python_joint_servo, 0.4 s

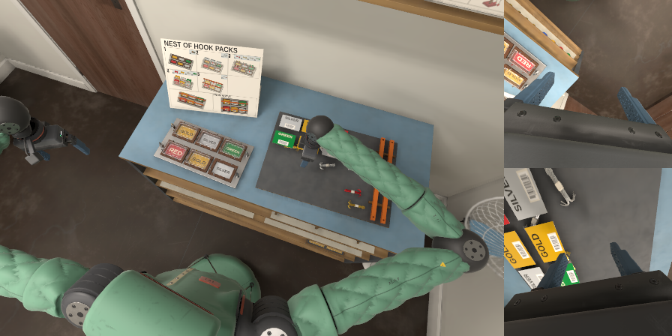R joints 108 62 -102 119 99 -89 -26, 664 -306 102, 1 0 -100, -99 13 0, 74. L joints 129 87 -92 130 116 -115 68, 445 470 291, 0 0 -100, -34 94 0, 110. Torso joints 465. Base. Camera 214 -148 1000, 37 5 -93, 17 -99 2
right.servo_j([1.881, 1.077, -1.782, 2.071, 1.721, -1.547, -0.458])
right.gripper.move(0.074)
left.servo_j([2.245, 1.524, -1.614, 2.271, 2.026, -2.011, 1.194])
left.gripper.move(0.110)
torso.move(0.465)
base.move(0.000, 0.000, 0.000)

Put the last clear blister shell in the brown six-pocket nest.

right.servo_j([1.890, 1.202, -1.795, 1.989, 1.698, -1.590, -0.681])
left.servo_j([2.245, 1.523, -1.614, 2.270, 2.026, -2.012, 1.194])
